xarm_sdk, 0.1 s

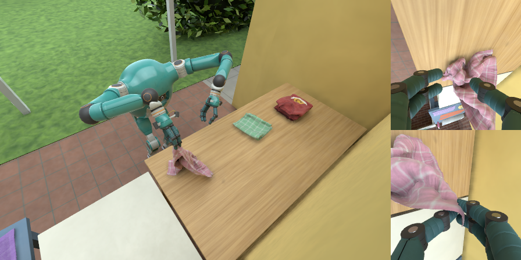R 664 -202 1102, 72 1 -69, 69 8 72, 0, tips 0 -6 147, 12 5 148, -12 7 148. L 549 95 971, 29 -58 -76, 94 4 33, 37, tips 0 28 146, 12 -26 147, -12 -26 147. Base. Camera 1075 -445 1763, -49 42 -76, 63 77 2
right.set_servo_cartesian([664.0, -201.9, 1102.4, 133.7, 2.9, 93.4])
right.set_gripper_position(0)
right.move_thumb(0.0, -6.1, 146.5)
right.move_index(11.5, 4.9, 147.7)
right.move_middle(-11.5, 7.5, 148.0)
left.set_servo_cartesian([549.4, 95.0, 970.9, 156.9, 33.9, 79.2])
left.set_gripper_position(251)
left.move_thumb(0.0, 27.9, 145.8)
left.move_index(11.5, -26.2, 146.8)
left.move_middle(-11.5, -26.5, 146.7)
base.move(0.0, 0.0, 0.0)

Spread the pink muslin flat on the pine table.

right.set_servo_cartesian([661.9, -197.4, 1130.6, 132.1, 3.2, 92.0])
right.move_thumb(0.0, 16.7, 133.8)
right.move_index(11.5, -13.0, 138.8)
right.move_middle(-11.5, -11.6, 138.9)
left.set_servo_cartesian([549.3, 94.9, 970.8, 157.0, 33.9, 79.2])
left.set_gripper_position(248)
left.move_thumb(0.0, 28.0, 145.7)
left.move_index(11.5, -26.3, 146.8)
left.move_middle(-11.5, -26.6, 146.6)
base.move(0.2, 0.2, 0.0)
